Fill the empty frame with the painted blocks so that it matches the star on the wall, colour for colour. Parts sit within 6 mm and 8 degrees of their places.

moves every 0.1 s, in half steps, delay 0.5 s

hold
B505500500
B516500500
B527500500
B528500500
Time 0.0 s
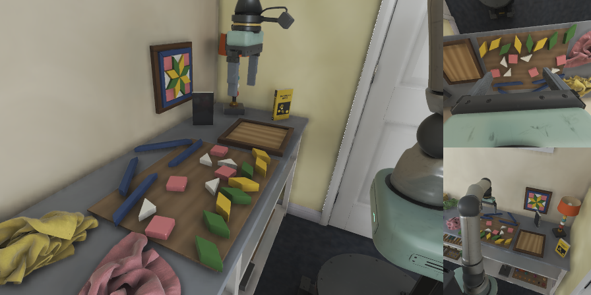C527 R511538403500600500455500411110e599466389

B517500500
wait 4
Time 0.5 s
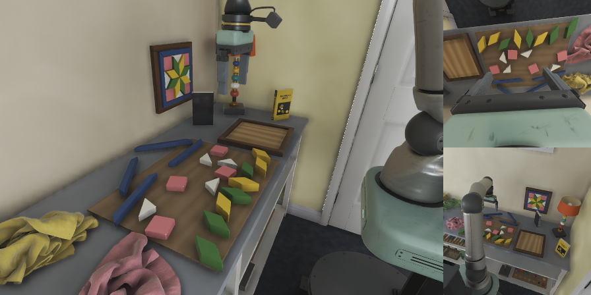C527 R504538407500600500455500411110e594466392

hold
hold
R501512502500502500460
R502528506500504500460
R505554511500506500464
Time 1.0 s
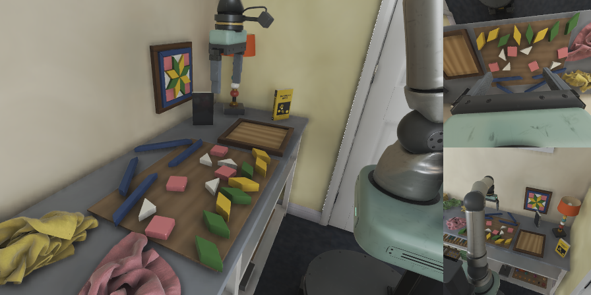C527 R501538408500600500455500411110e590466394

R507574517500508500500
R509586520500510500500
R509592520500512500500
R506594515500510500500
R502594511500506500500
R503594508500504500500
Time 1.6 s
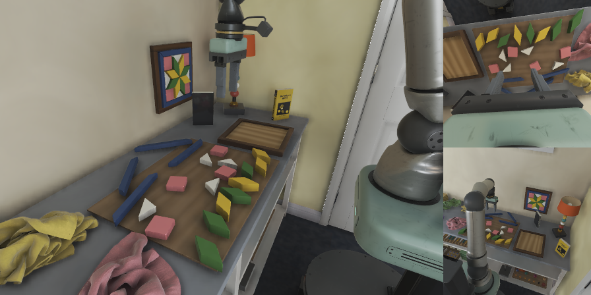C527 R502544409500600500453500412059e589466394

R503592505
R501584502
R500570500
R500550500
R500528500
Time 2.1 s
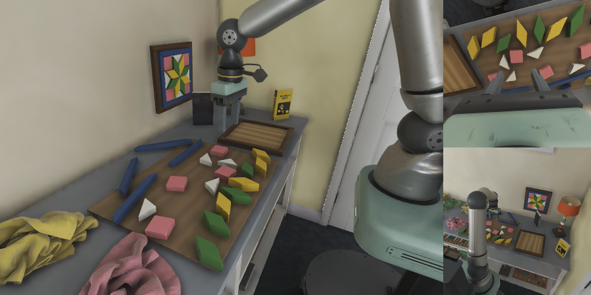C527 R504569414500600500445500416059e582469397

R500514500
R500506500
hold
hold
R500508500
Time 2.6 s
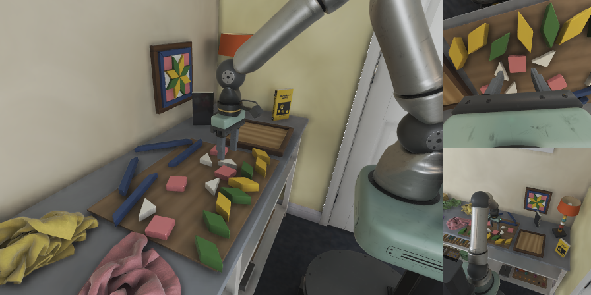C527 R504590414500600500444500417059e573475399

R500520500500502500500
R502534499
R501544497
R499546498
R500542500
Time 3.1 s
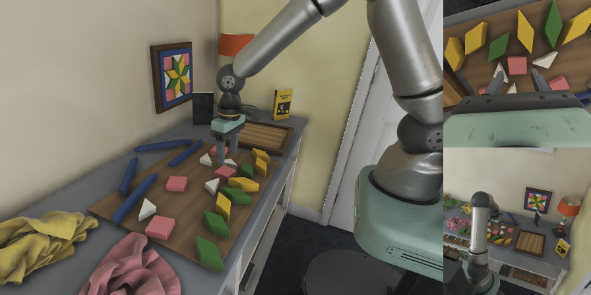C527 R504592414500600500444500417059e572476399

R500528500
R500516500
R500506500
R500502500
hold
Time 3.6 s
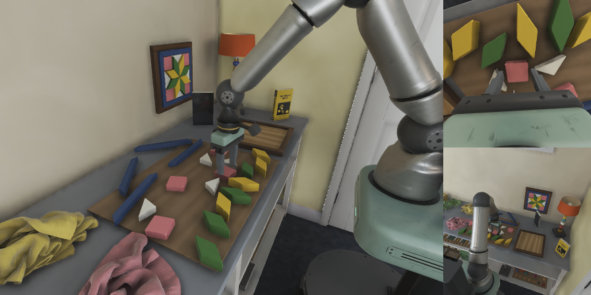C527 R504603414500600500444500417059e566479400

hold
R500500500501500502486
hold
hold
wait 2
R500500500500500500494
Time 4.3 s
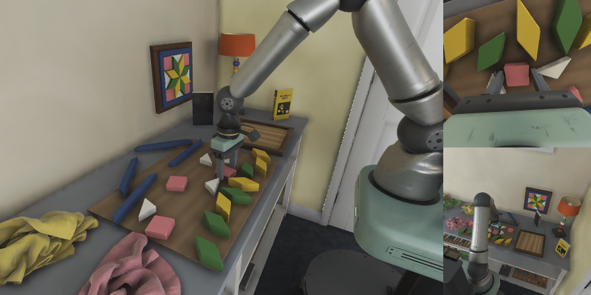C527 R504606414500600500444500417059e564481400

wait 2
R501484502
R502468511
R512454538500498500500
R519450567499496498500
R524462588500496500500
R527480598500494500500
R530490603500494500500
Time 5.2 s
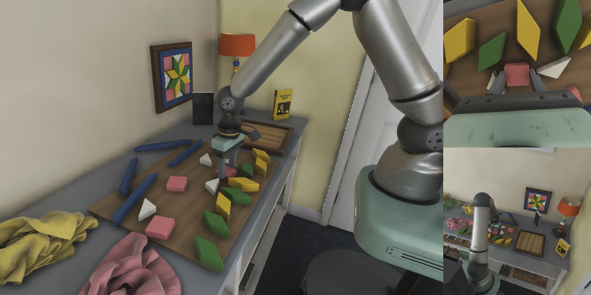C527 R504605414500600500444500417050e565480400

R530496603500494500500
R530500603500494500500
R528500604500496500500
R528500604500496500500
R530500603502494499500
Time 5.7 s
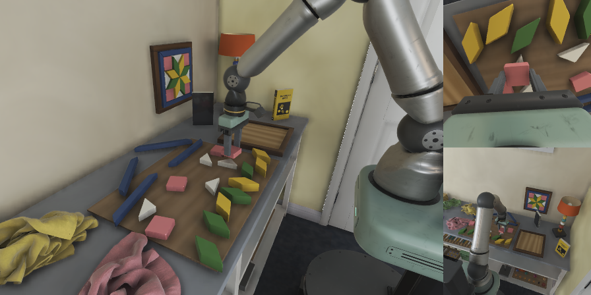C527 R509595433500600500447500415050e573476407

R530500603503494501500
R527500603501494502500
R528500604500494500500
R530502603500494500500
R530504603
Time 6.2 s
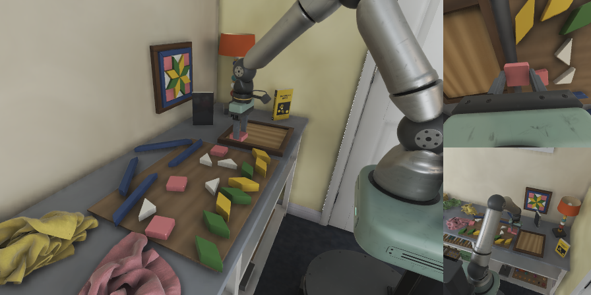C527 R517594462500600499451499413050e575479421

R529508602501496502500
R525518589502494499500
R521526576502494499500
R511530544
R504528517
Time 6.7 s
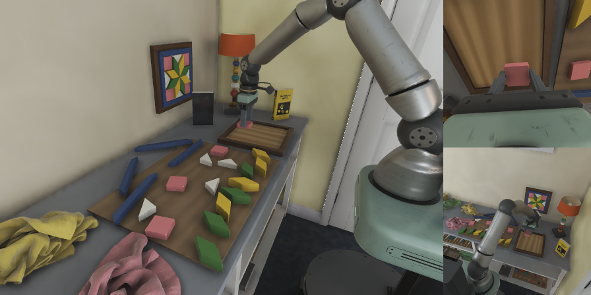C527 R526594490500600500457499410050e577486435

R498518501
R500508500
hold
R500500500
hold
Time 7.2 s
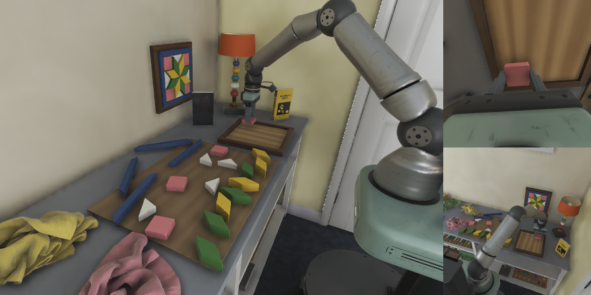C527 R532600512500600500460500408050e578496448

hold
R502506499
R502510499
R503510501
R503508501
R500508500
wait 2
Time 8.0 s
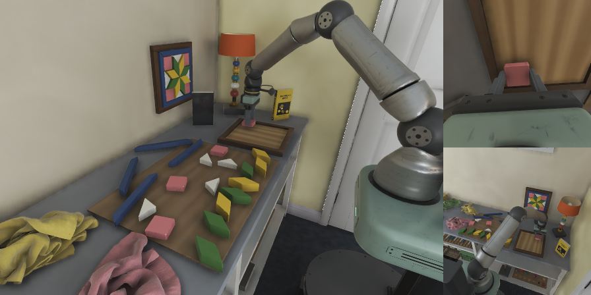C527 R532603512500600500460500408050e577497449

R500500500
hold
hold
R500500500498500501510
R500500500498500501505
